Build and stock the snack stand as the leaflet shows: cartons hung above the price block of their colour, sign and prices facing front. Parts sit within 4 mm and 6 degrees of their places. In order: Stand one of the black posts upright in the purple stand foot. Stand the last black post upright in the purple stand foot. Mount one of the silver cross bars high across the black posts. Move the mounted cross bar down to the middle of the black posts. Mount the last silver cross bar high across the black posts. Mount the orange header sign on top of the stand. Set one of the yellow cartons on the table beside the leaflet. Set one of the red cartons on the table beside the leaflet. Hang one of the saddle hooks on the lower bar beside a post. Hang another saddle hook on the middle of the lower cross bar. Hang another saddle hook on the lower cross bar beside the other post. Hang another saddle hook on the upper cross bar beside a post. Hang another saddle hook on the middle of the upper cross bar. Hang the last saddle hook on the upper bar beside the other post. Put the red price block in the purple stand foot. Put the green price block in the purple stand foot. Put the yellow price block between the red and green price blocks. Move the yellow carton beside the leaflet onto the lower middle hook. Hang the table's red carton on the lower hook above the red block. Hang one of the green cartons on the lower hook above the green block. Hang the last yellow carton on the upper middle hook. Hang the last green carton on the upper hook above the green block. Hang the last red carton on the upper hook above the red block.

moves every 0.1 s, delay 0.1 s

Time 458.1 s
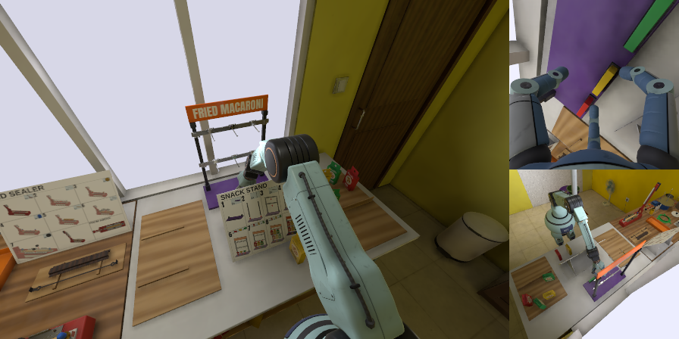C541 R485681418474591532528539412089t500447647i546526647m454526647e520567335

R530456484498502499500
R531447482499500498500
R528443482500499497500
R524440481502497497500
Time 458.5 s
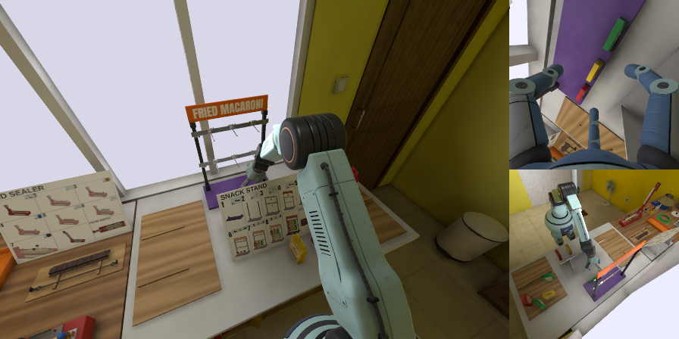C541 R497662411475592532527538412099t500442647i550529647m450529647e526551328

R521440480504495496500
R519440479506493494500
R518440477507491492500
R517441473507488490500
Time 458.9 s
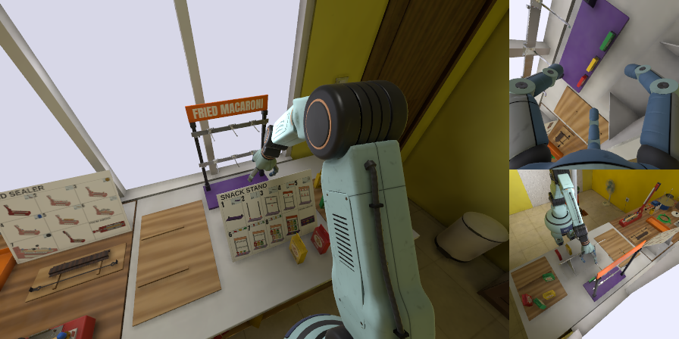C541 R505636403479590537537543418100t500442647i550529647m450529647e533532312

R517443469508485487500
R516450465509482483500
R515460463508479480500
R514476464505477478500
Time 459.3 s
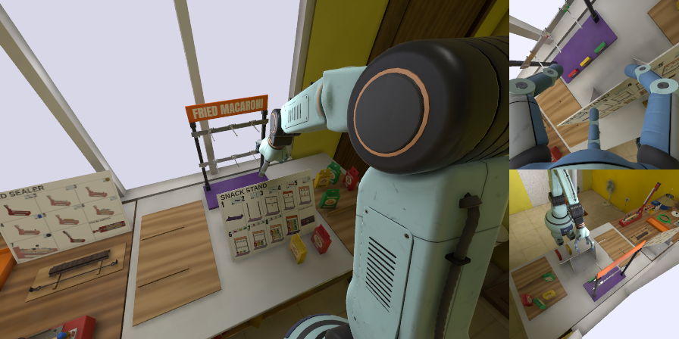C541 R513613389487588545564542435100t500442647i550529647m450529647e537518289

R513493466502476476500
R512512468499476476500
R511526468496476476500
R511537469492477476500
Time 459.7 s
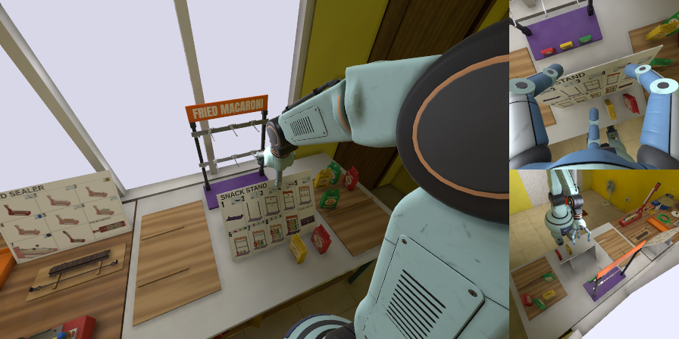C541 R519613374501589545592516465100t500442647i550529647m450529647e540513274

R512545469489478477500
R513551468486480479500
R515553467485482481500
R517553465484483482500
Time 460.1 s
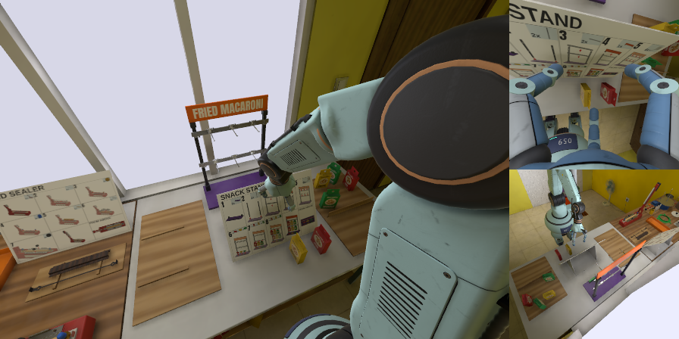C541 R525633360519593533598481497100t500442647i550529647m450529647e537515279

R517552464484485484500
R518550463483488486500
R518548463483490488500
R514544472487494492500
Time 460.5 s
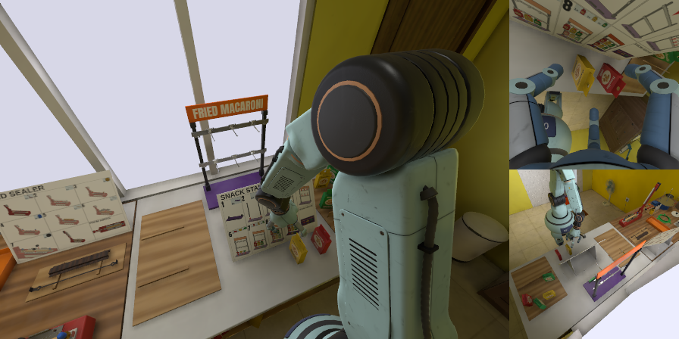C541 R533655343535592515589462525100t500442647i550529647m450529647e530521292

R509539482492497495500
R505528491496499498500
R501516496
R500507499500500500500
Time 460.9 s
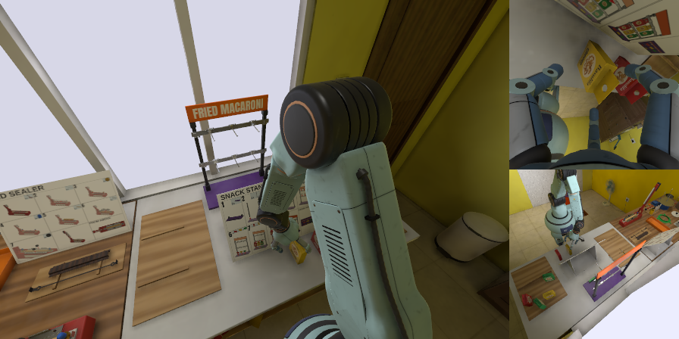C541 R537670336540591507585460533100t500442647i550529647m450529647e524530305

hold
R500500500
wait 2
R500502500
R500505500
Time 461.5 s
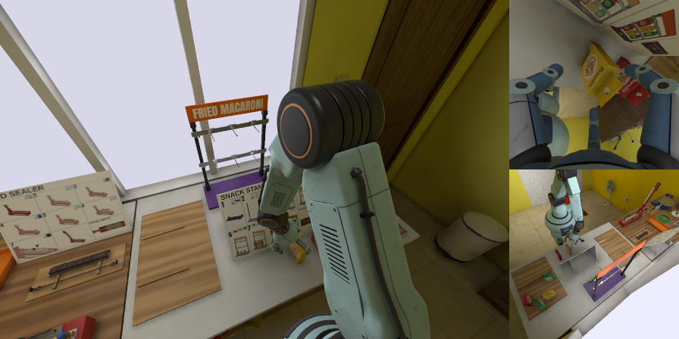C541 R537671336541591507585459533100t500442647i550529647m450529647e523531307

R501511501499500500500
R502516501
R502518500
R502517500
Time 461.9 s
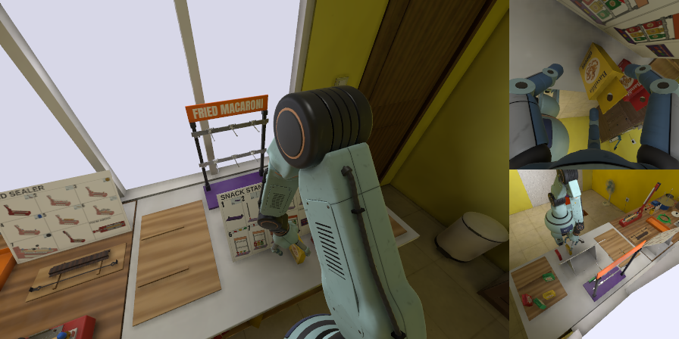C541 R537675336541591506585460534100t500442647i550529647m450529647e522534310

R501512500500500500500
R501507500
hold
hold
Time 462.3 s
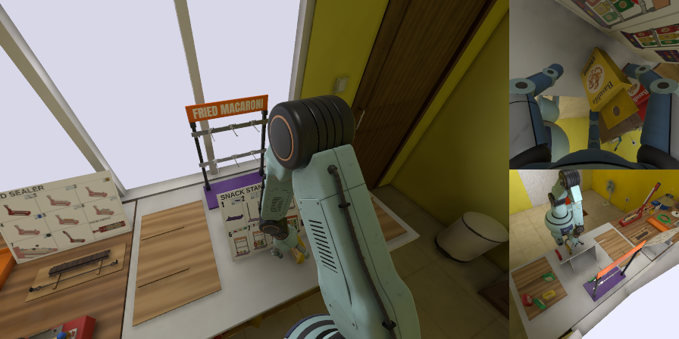C541 R538681336541591506585460533100t500442647i550529647m450529647e520539315

hold
Ri490494500m510495500
hold
Ri490494500m510495500
Ri490495499m509495499
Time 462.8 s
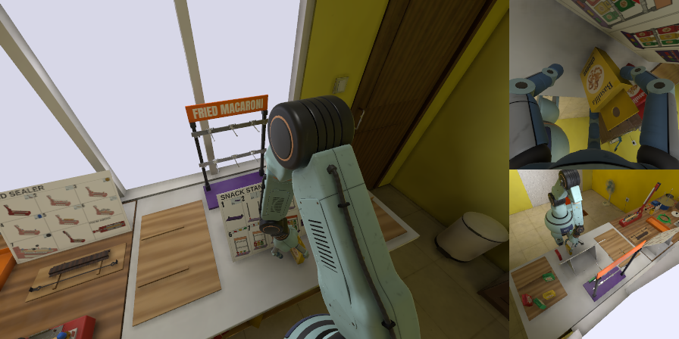C541 R538681336541591506585460533090t500442647i544525647m456525647e520539315

Ri490495499m510495499
Rm510496499
Ri491497500m509498500
hold
Ri491498499
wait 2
R500497500
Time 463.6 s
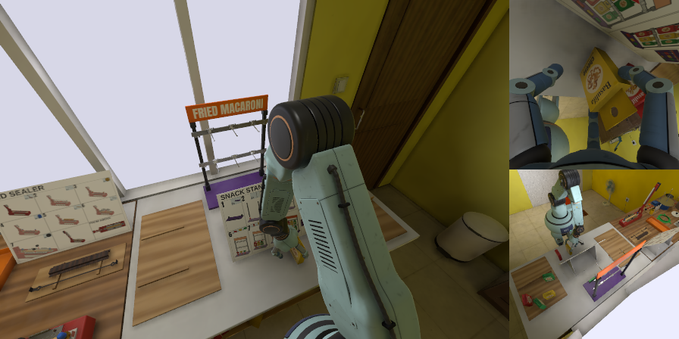C541 R538681336541591506585459533088t500442647i543523647m456523647e520539315

R500492500
R500482500
R499473502
R496465509503500501500
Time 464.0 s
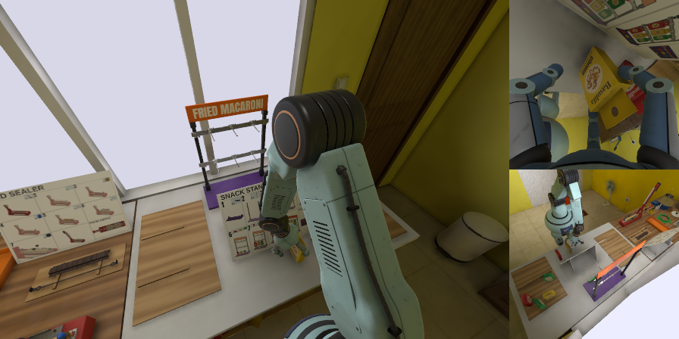C541 R538675336541591506585460534088t500442647i543522647m457523647e521535312

R494459517507499502500
R491454526510497504500
R488449532511496504500
R487447532511496504500
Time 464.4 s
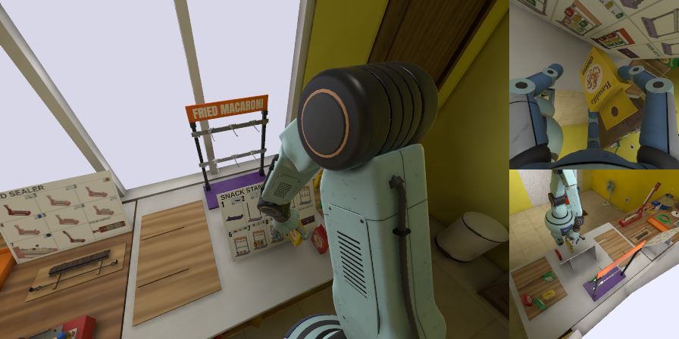C541 R535657345536592518586460532088t500442647i543522647m457523647e528524298

R487446531510495504500
R486445528509493504500
R485444526508491504500
R482445523507489504500
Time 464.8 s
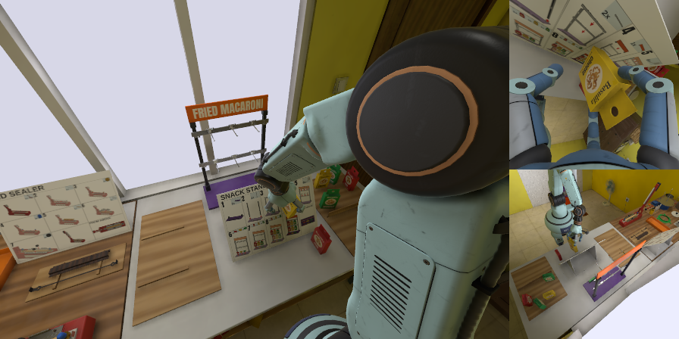C541 R528633358528590534586461534088t500442647i543522647m457523647e534516282

R478446522506487504500
R475452521504483503500
R473460520503481502500
R471470521502479501500
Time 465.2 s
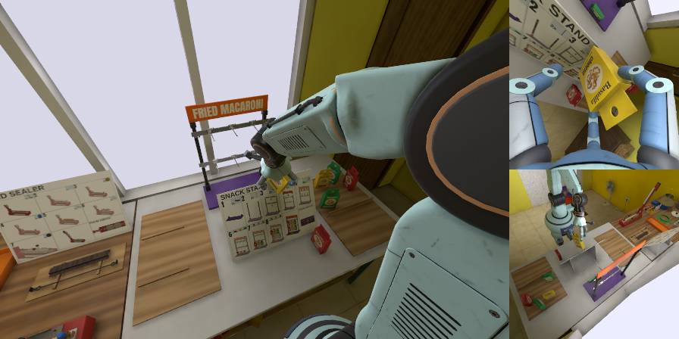C541 R518611368514588545579462549088t500442647i543522647m457523647e539513272

R470480521501478500500
R470491524500477499500
R470499526500476497500
R471508528501475495500
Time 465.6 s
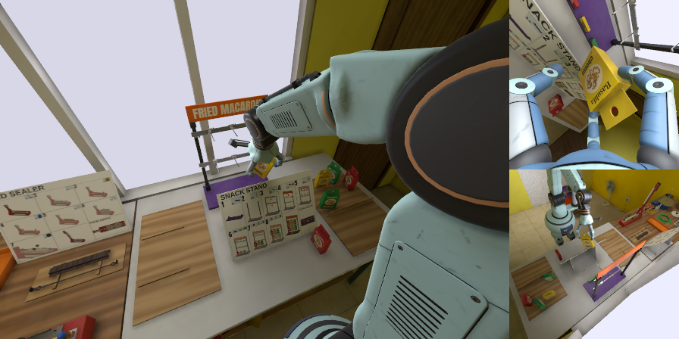C541 R505604378500588548558461572088t500442647i543522647m457523647e538513274

R473516530501474494500
R475526533501474492500
R477534536502473490500
R480543536502473488500
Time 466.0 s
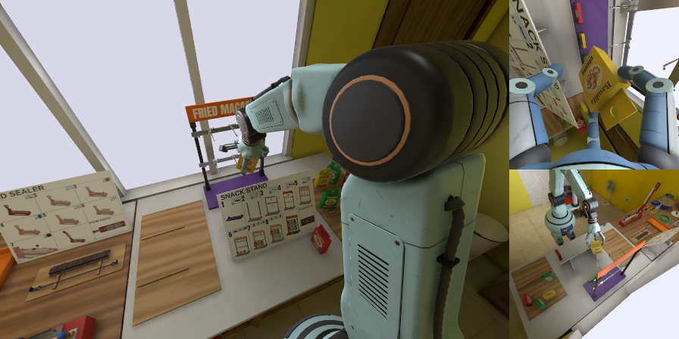C541 R493613392491588546522456587088t500442647i543522647m456523647e531519289

R484549535502473487500
R490554532501475487500
R495557527500479487500
R498556518499485490500
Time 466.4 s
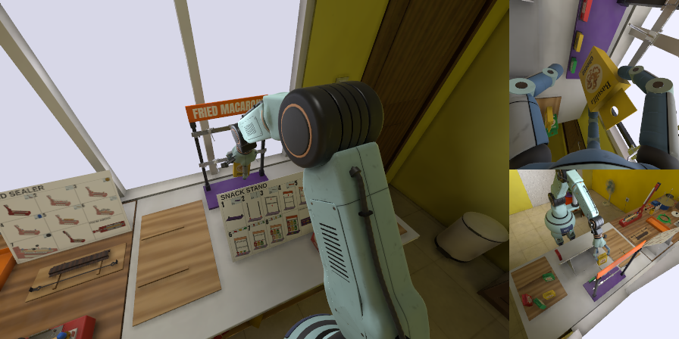C541 R487634406491590543480456587088t500442647i543522647m456523647e523532308

R499550511499491494500
R500540506499496497500
R500531504
R499520503
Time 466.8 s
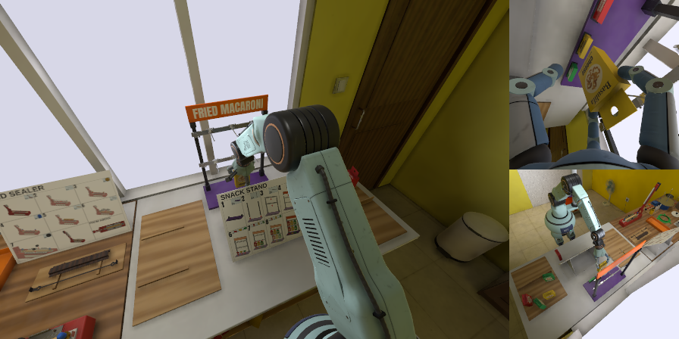C541 R486653411493591540466460585088t500442647i543522647m456523647e518544320

R500511502
R500505501
R500502500
hold
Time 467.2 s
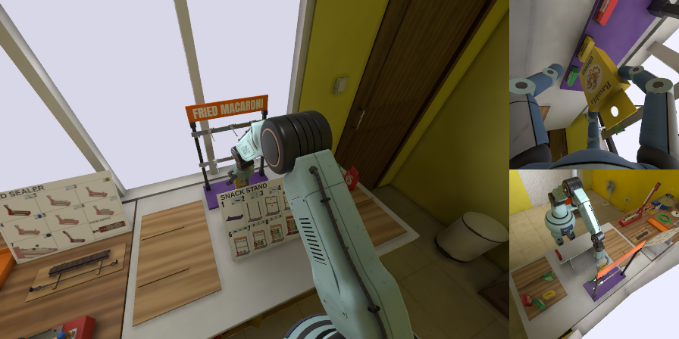C541 R486658411493591541466460585088t500442647i543522647m456523647e517548322

hold
hold
R498500504501500500500
R496501507
R495501508
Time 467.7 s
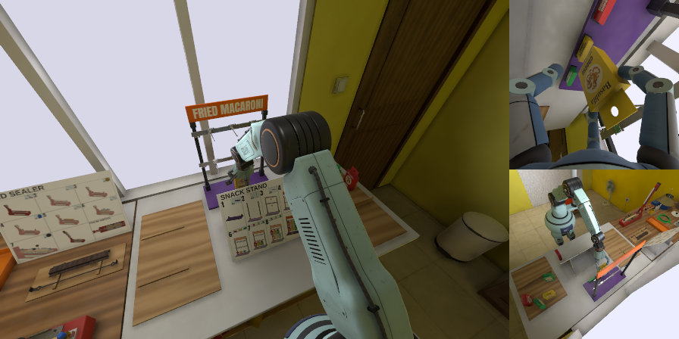C541 R485658413493591541466459585088t500442647i543522647m456523647e517548323

R495501508500501500500
R495500508
R496500507
R497501507
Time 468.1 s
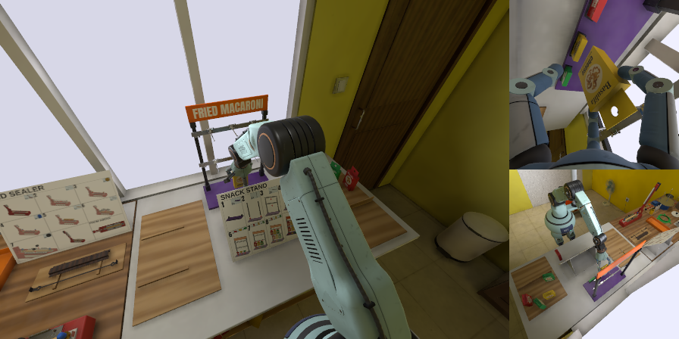C541 R483658416494591541467459585088t500442647i543522647m456523647e516551324

R497502508
R497503509
R496502510
R496502511
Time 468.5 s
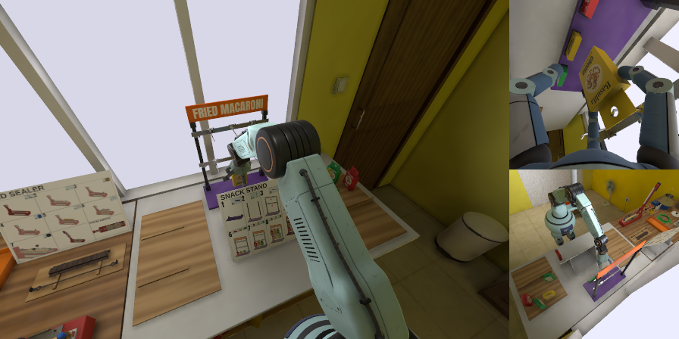C541 R482659420494591541467459585088t500442647i543522647m456523647e515555326

R495501513
R495501513
R495501511
R497502508501500500500
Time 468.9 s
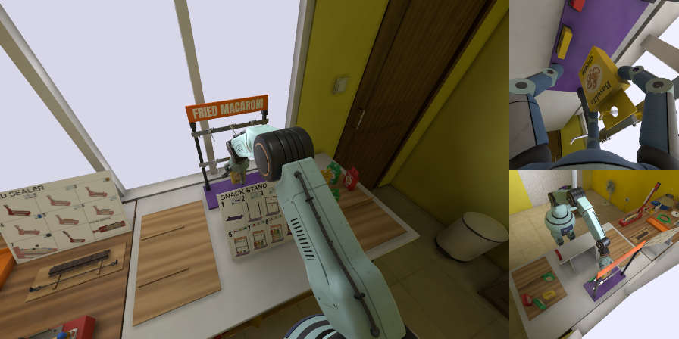C541 R480660425494591541467459585088t500442647i543522647m456523647e514560329

R498503504
hold
hold
R500500500
hold
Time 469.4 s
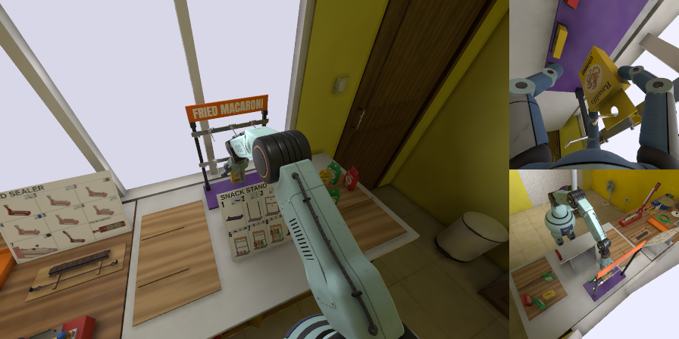C541 R479661427494591542467458585088t500442647i543522647m456523647e513562330

Ri493499500m507499500
Ri498500500m502500500
Rt500499500i501501500m499501500
Rt500496500i503502500m497502500
R501500499t500495500i504502500m496502500
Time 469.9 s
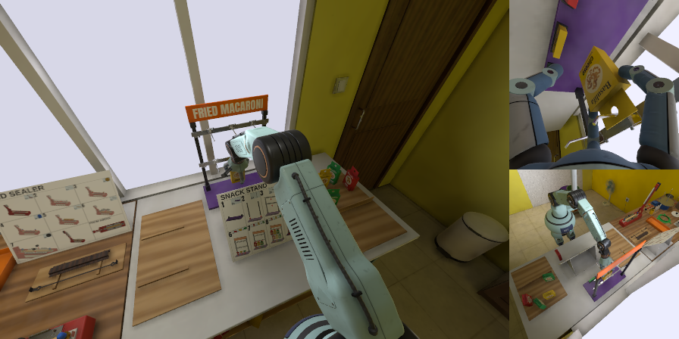C541 R479661427494591542467458585090t500441647i544523647m455523647e513562330

Rt500499500i503502500m497502500
R500499500t500502500i505504500m496503500
R500497500t500503500i504504500m497503500
R500494500t500503500m498503500
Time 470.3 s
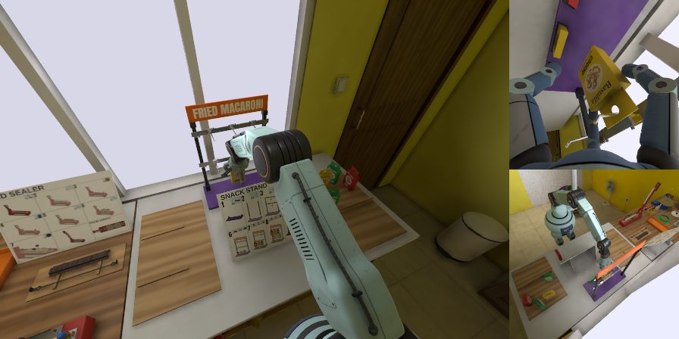C541 R479660426494591542467458585098t500439647i549526647m451526647e513562330

R501489498i501502500
R502483494
R506480483499500501500
R511478473499501502500
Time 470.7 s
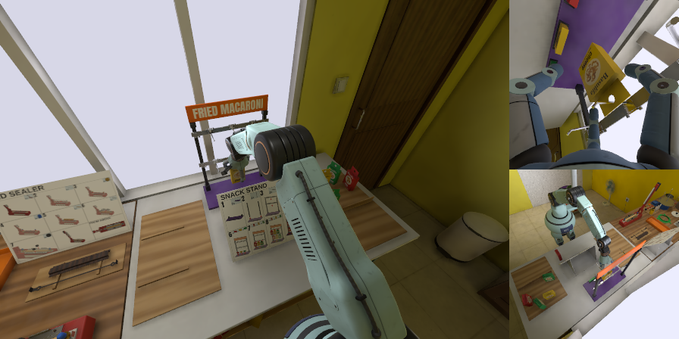C541 R480655424493591542467458585100t500442647i550529647m450528647e514558328

R513467466499503505500
R514456463499505510500
R515449466501509515500
R516447471504512519500
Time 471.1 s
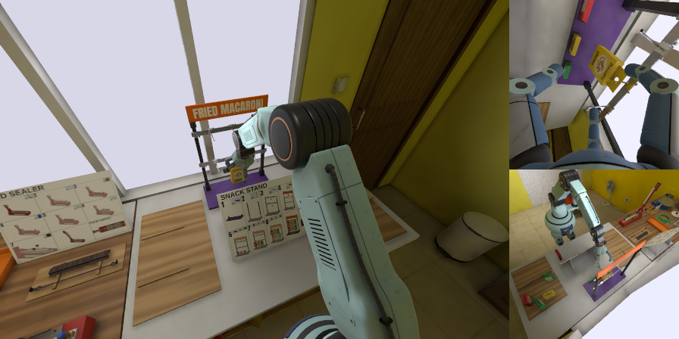C541 R485639410486589543477455586100t500442647i550529647m450528647e521540317

R518452477505514519500
R520462482505514516500
R521472486504514514500
R522480489504515512500
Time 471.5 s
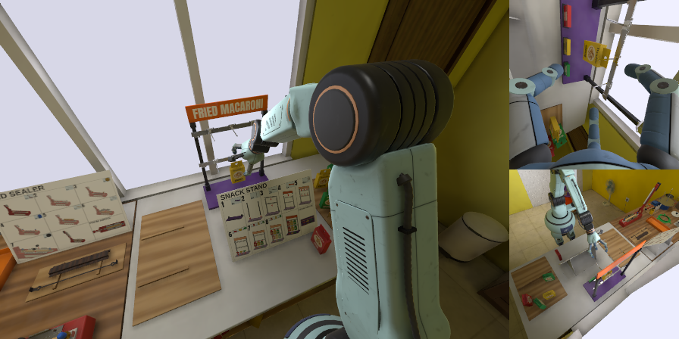C541 R493620401473580554508446584100t500442647i550529647m450528647e531524299

R526485490504516510500
R528490490503516508500
R531495490503517507500
R533499489502518506500
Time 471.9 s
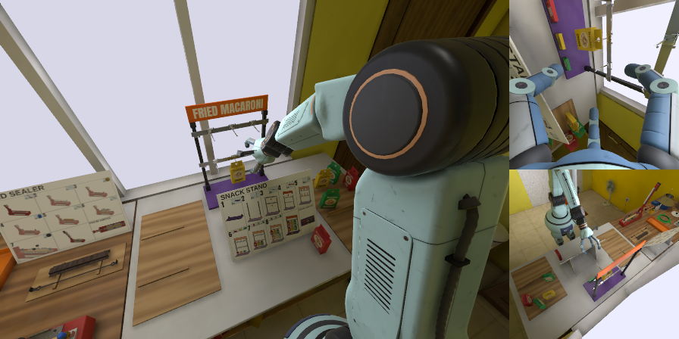C541 R504614397477573564535444576100t500442647i550529647m450528647e536518289

R536504488501518505500
R538509488500519504500
R539514486499519502500
R541518483498520500500
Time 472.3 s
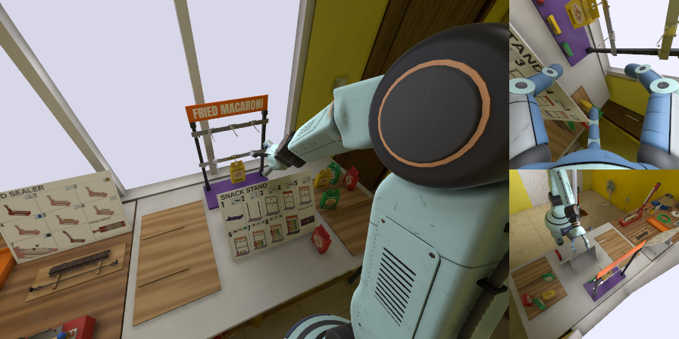C541 R520616391489570570558447562100t500442647i550529647m450528647e539516282

R541523480496521498500
R541527478494520498500
R540530475492520497500
R539533471491520496500
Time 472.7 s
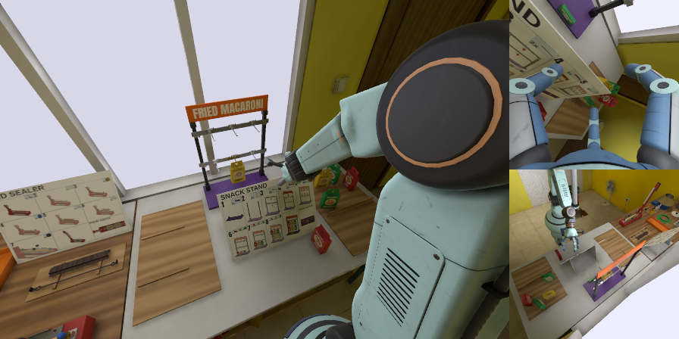C541 R538625382511575566573449545100t500442647i550529647m450528647e540515282

R537536467489519495500
R535538465486519494500
R532542462484518493500
R527544461482516493500
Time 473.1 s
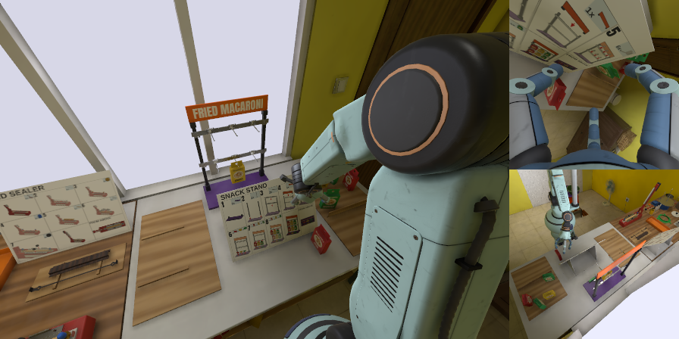C541 R555641367533583546581450532100t500442647i550529647m450528647e540517287

R521546460481514493500
R515547463481511494500
R510547471485507496500
R505542483490503498500
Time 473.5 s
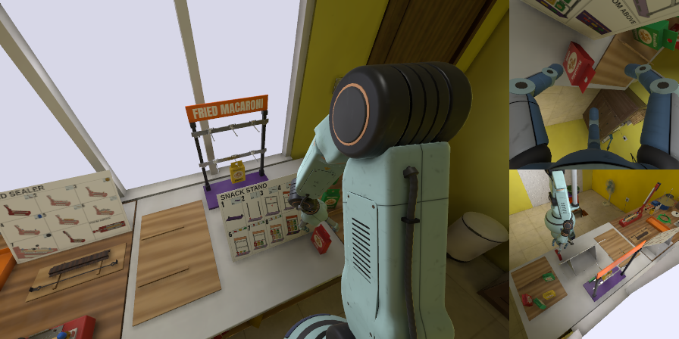C541 R564660350547587516582451530100t500442647i550529647m450528647e538525302

R502530491495501499500
R500517497
R499507499
hold
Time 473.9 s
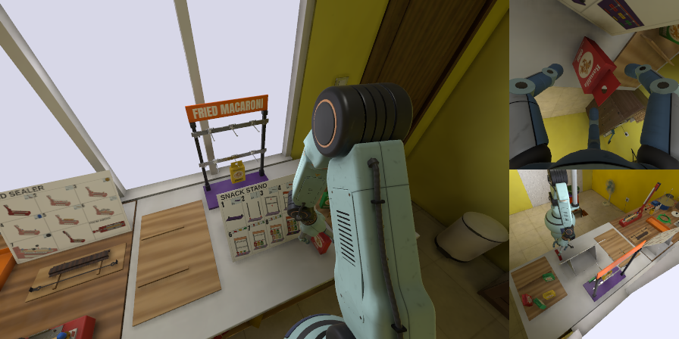C541 R565671346548587509582452532100t500442647i550529647m450528647e537534314

R500500500
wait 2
R500502500
R500505500499500500500
R500510500
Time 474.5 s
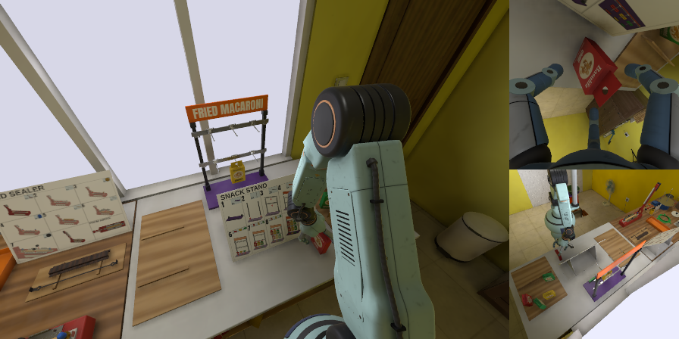C541 R564672346548587509582452532100t500442647i550529647m450528647e536534315

R500515500
R499518500
R499517500
R499512500
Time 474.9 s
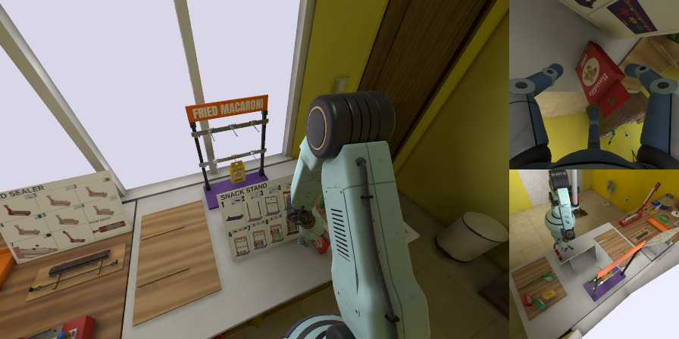C541 R564678346548587508582452532100t500442647i550529647m450528647e536539319

R500506500
R500503500
hold
hold
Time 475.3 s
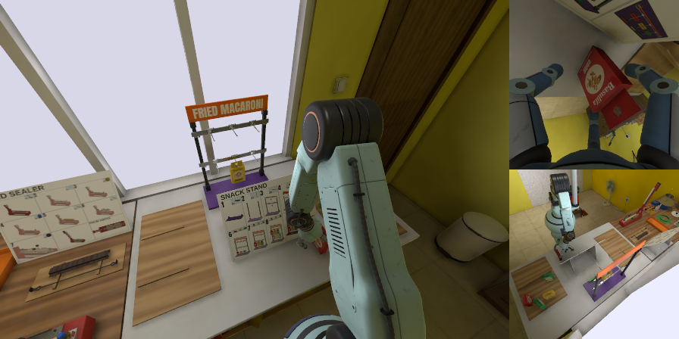C541 R564681346548587509582452532100t500442647i550529647m450528647e535542322

hold
Ri490495500m510495500
hold
Ri490495500m510495500
Ri490494499m510495499
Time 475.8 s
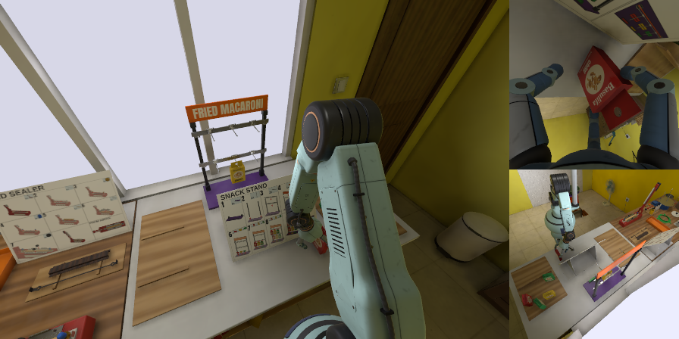C541 R564681346548587509582452532090t500442647i544525647m456525647e535542322

hold
Ri491496499
Ri491498500
Rm509498500
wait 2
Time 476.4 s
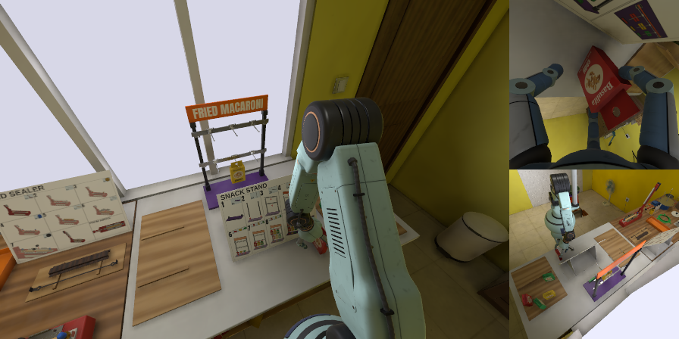C541 R564681346548587509582452532088t500442647i543524647m457523647e535542322

R500496500
R500491500
R500481500
R500472501501500500500
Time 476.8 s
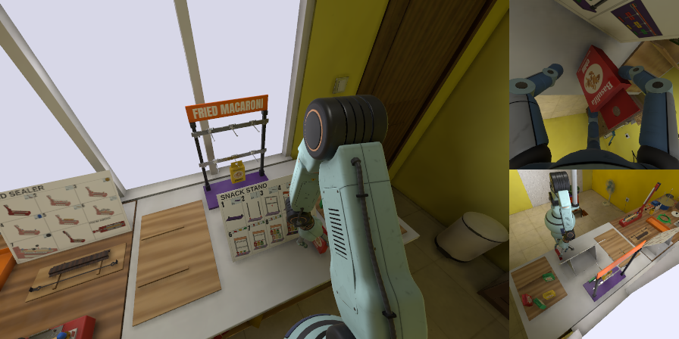C541 R564678346548587509582452532088t500442647i543523647m457522647e535540320

R500462509505498501500
R499455517510496502500
R496448523515494504500
R493444527519491505500
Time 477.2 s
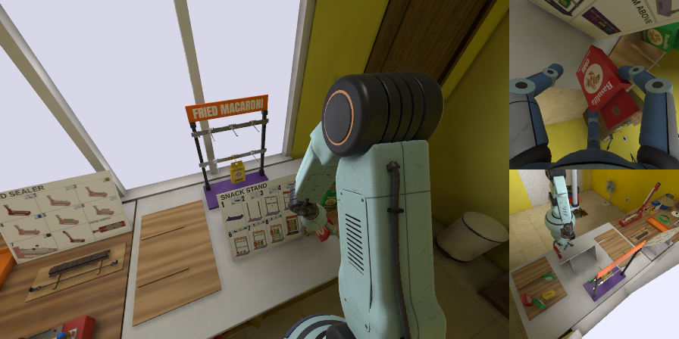C541 R564661351545587520582451530088t500442647i543523647m457522647e538528307

R487444526520488506500
R481445524519485507500
R477450520516484507500
R473456516513485506500
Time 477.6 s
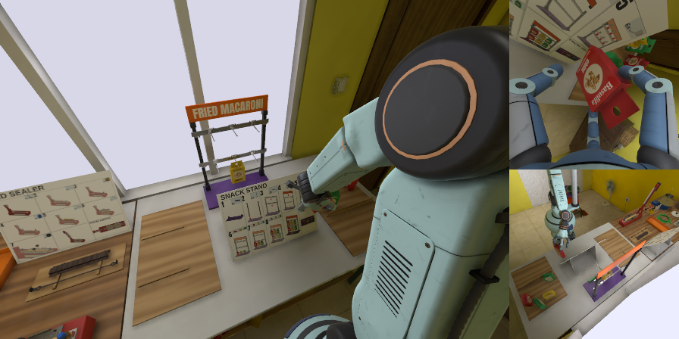C541 R557637363530580551581450532088t500442647i543523647m457522647e541516284

R469461514511485506500
R466465513509484505500
R463468511507484505500
R461471510505483504500
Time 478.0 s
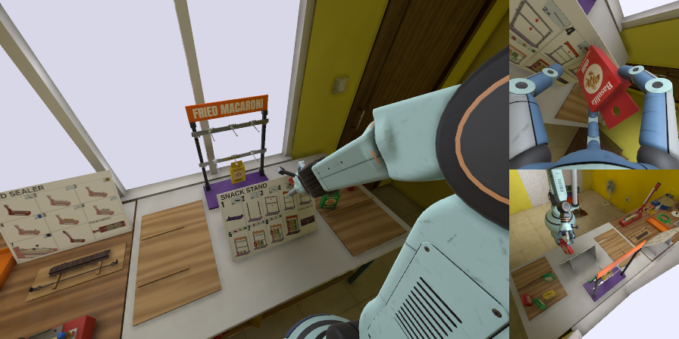C541 R542621370510573568576451542088t500442647i543523647m457522647e543512269

R459476510503483503500
R457479511502483502500
R455482511501482500500
R455485511500482499500
